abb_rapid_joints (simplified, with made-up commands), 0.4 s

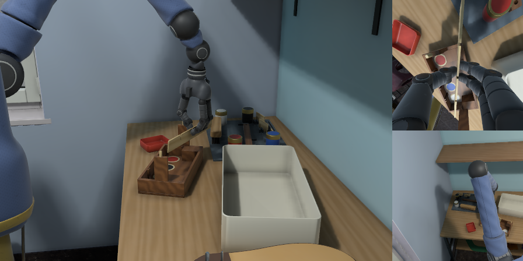R joints 1 147 -121 121 22 31 -127, -133 -787 138, 8 3 -100, -93 -36 -8, 0, tips 0 -10 175, 15 10 177, -15 10 177. Torso joints 547. Base. Camera -1210 -5 616, 76 -56 -34, -60 -80 -1
MoveAbsJ [0.8,147.0,-120.8,120.8,22.2,30.9,-127.1], v10, fine, tool0;
g_MoveTo 0.0;
Set_thumb [0.0,-10.1,175.2];
Set_index [15.2,9.9,177.1];
Set_middle [-15.2,9.9,177.1];
Set_torso [546.6];
Set_base [0.0,0.0,0.0];

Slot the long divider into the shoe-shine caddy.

MoveAbsJ [-8.8,139.4,-130.5,128.9,39.1,22.7,-125.7], v300, fine, tool0;
Set_thumb [0.0,17.1,159.3];
Set_index [15.2,-12.4,165.8];
Set_middle [-15.2,-12.4,165.8];
Set_base [0.0,0.1,0.0];
